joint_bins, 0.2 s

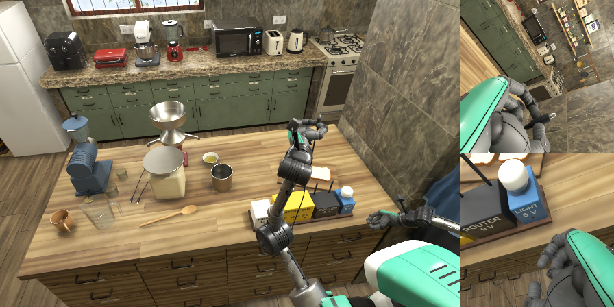R joints -10 101 23 135 97 -47 97, 421 -153 125, -5 78 -62, 82 -32 -47, 10, tips 17 29 106, 17 65 108, 7 44 74, -10 40 66, -21 39 59. L joints 125 24 -10 76 57 -106 113, 418 197 718, 42 -91 4, -87 -39 29, 1, tips 19 -35 106, 20 -56 107, 6 -46 63, -10 -44 56, -23 -42 51. Torso joints 233. Base. Camera -164 528 1170, 74 -9 -67, -14 -99 -1

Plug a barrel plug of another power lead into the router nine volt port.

128 128 128 128 128 128 128 28 128 128 128 128 128 128 128 128 128 128 128 128 128 128 128 128 128 128 128 128 128 128 0 128 128 128 128 128 128 128 128 128 128 128 128 128 128 128 128 128 128 128
